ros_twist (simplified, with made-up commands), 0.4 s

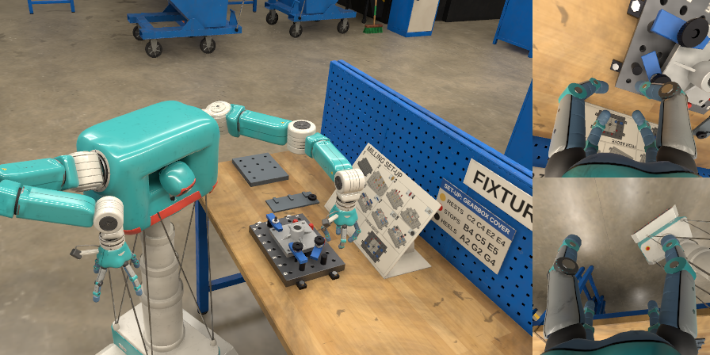R 289 -360 166, -1 0 -100, -17 98 0, 126, tips 0 -73 123, 72 0 123, 0 72 123, -72 0 123. L 613 225 142, 1 1 -100, -78 -62 -1, 53, tips 0 34 123, 32 0 122, 0 -32 123, -33 0 122. Base. Camera 1128 -865 1079, -51 68 -53, 77 63 6

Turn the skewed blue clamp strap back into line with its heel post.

right_twist: {linear: {x: 0.000, y: 0.000, z: 0.000}, angular: {x: 0.00, y: 0.00, z: 0.00}}
right_gripper: {position: 0.126}
right_thumb: {thumb_x: 0.000, thumb_y: 0.000, thumb_z: 0.000}
right_index: {index_x: 0.000, index_y: 0.000, index_z: 0.000}
right_middle: {middle_x: 0.000, middle_y: 0.000, middle_z: 0.000}
right_ring: {ring_x: 0.000, ring_y: 0.000, ring_z: 0.000}
left_twist: {linear: {x: -0.032, y: 0.003, z: -0.002}, angular: {x: 0.12, y: 0.00, z: 1.01}}
left_gripper: {position: 0.057}
left_thumb: {thumb_x: 0.000, thumb_y: 0.004, thumb_z: 0.001}
left_index: {index_x: 0.011, index_y: 0.000, index_z: 0.002}
left_middle: {middle_x: 0.000, middle_y: -0.013, middle_z: 0.003}
left_ring: {ring_x: -0.009, ring_y: 0.000, ring_z: 0.002}
cmd_vel: {linear: {x: 0.000, y: 0.000}, angular: {z: 0.000}}
